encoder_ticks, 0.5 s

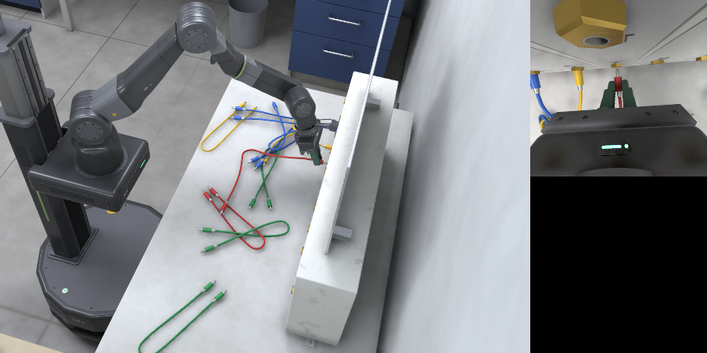R joints -23 53 69 -12 39 31, 718 175 879, 35 0 -94, 1 -100 0, 12. Torso joints 430. Base. Camera 805 -1040 2190, -13 64 -76, 96 27 6
1788,2650,2834,1906,2496,2399,12,430,0,0,2048

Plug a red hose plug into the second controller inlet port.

1798,2680,2767,1920,2529,2374,0,430,0,0,2048
